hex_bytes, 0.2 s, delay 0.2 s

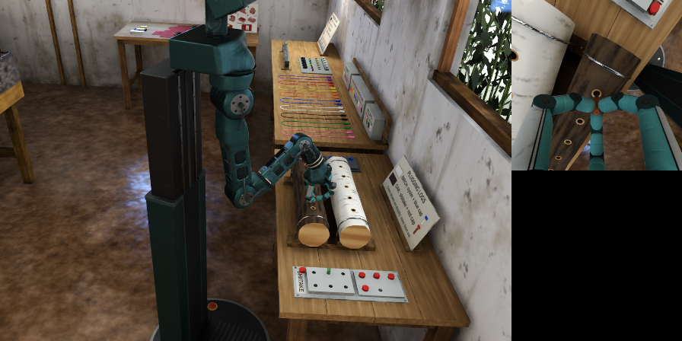R 258 897 1296, 0 100 0, -100 0 7, 7, tips 0 -12 135, 10 6 136, -10 6 136. Base. Camera 1063, 2 51 86, 100 -5 0

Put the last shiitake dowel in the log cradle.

7FD800835800800800FFF800800800800800800800800800800800800
